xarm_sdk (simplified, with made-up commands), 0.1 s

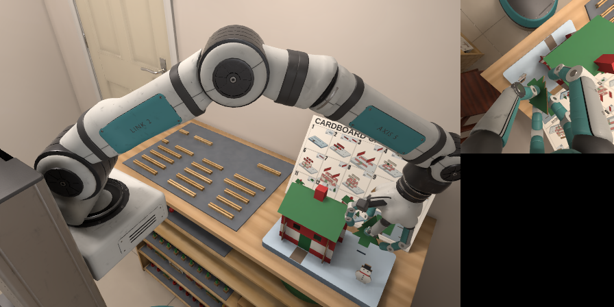R 406 -513 1014, 2 27 -96, 100 -8 0, 2, tips 0 -6 144, 41 -13 147, 6 8 146, -6 8 146, -41 -13 147. Base. Camera -161 -499 1577, 67 45 -59, 55 -84 -1
arm.set_servo_cartesian([406.0, -513.2, 1014.3, -179.8, -15.8, 85.2])
arm.set_gripper_position(10)
arm.move_thumb(0.0, -6.0, 144.4)
arm.move_index(40.7, -13.3, 146.6)
arm.move_middle(6.4, 8.3, 145.6)
arm.move_ring(-6.3, 8.3, 145.8)
arm.move_little(-40.7, -13.3, 146.6)
base.move(0.0, 0.0, 0.0)

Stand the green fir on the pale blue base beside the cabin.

arm.set_servo_cartesian([440.4, -531.0, 960.7, -179.9, -15.2, 85.2])
arm.set_gripper_position(0)
arm.move_thumb(0.0, 3.6, 138.1)
arm.move_index(40.4, -13.3, 146.5)
arm.move_middle(1.4, 2.0, 141.8)
arm.move_ring(-1.6, 2.1, 141.8)
arm.move_little(-40.4, -13.3, 146.5)
base.move(-0.2, 0.0, 0.0)
